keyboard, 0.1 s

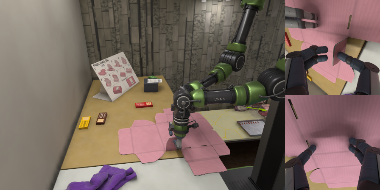R 168 623 889, -8 100 -2, 13 -1 -99, 84, tips 0 -52 145, 12 49 146, -12 50 147. L 126 584 733, -12 87 49, 9 50 -86, 20, tips 0 20 130, 12 -18 130, -12 -18 131. Base. Camera 643, -2 43 90, 100 4 0

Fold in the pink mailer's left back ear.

L> a1 f5 w10 l1 x1
